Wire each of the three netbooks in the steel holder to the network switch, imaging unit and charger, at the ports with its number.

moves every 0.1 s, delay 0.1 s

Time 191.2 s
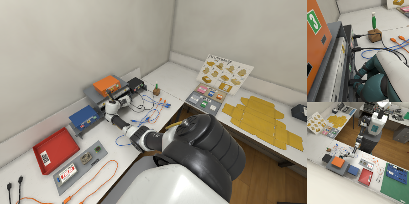C548 R438657398462569561585500553000t512544622i515562627m507545563r490543556l478542551e487619297 E450548

R504497503496484497500t510520491i508459480
R504498501497490498500i507462481
R503498498i507464482
R502498496500499500500t507523490i506469485r500501500
Rt506516495i504477491
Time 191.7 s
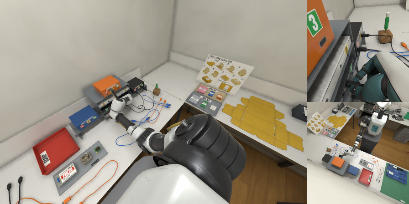C548 R440657398455574550574500567000t515537624i516557627m507545562r490543556l478542551e494623296 E450548

Rt505512496i503480492
Rt505516495i504477491
R501498498t504514496i504482493
R500498498t501505499i501494498
R499497499t499499500i498501500
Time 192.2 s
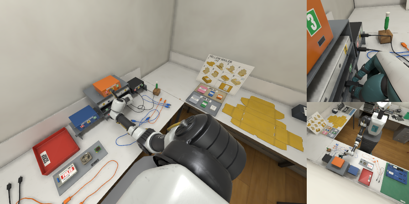C548 R440657398454574550574500567001t516535625i519556627m507545562r490543556l478542550e495623295 E450548

R498497500t499497500i496503500
Rt500495500i498505500
R502496497t501489499i499512498m500499505r500498504l501498504
R504492494t500494499i499510498m500499504r500499503l500499503
R508487490t500498500i500505499m500499508r500498506l501498505
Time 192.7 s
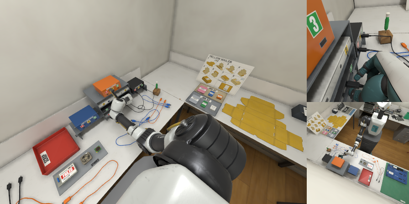C548 R440656398454574550574500567013t515527624i515565626m507544565r490542558l478540553e495623296 E450548

R510483488500499500500t500499500i500501500r500499504
R510482488499495499500m500501504r500500504
R508484490498490499500t500499500m500500502r500500502l500500502
R507490492497485499500m499500502r500500502
R505495494497482499500r500500502l500500502
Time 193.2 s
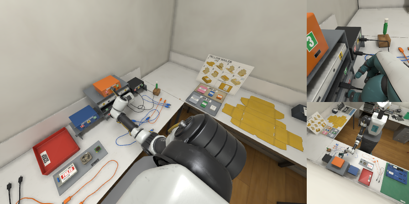C548 R444649393451575544567501574016t515525624i515569625m507543572r490541563l478539557e500627292 E450548

R505498494498481498500m500500502r500500502
R504498494498480498500l501500502
R504499493498480498500r500499501
R504499493498480498500
R504500492499481498500
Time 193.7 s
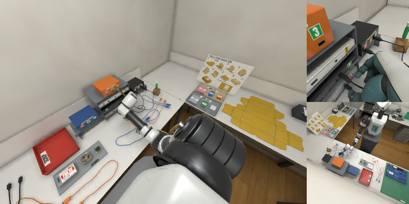C548 R446649389442578522538503592016t515525624i515569625m507543574r490541566l479539560e512629293 E450548

R504499491499481498500
R504501490498481498500
R504501490498481497500
R504502489498481497500
R504501488498480497500
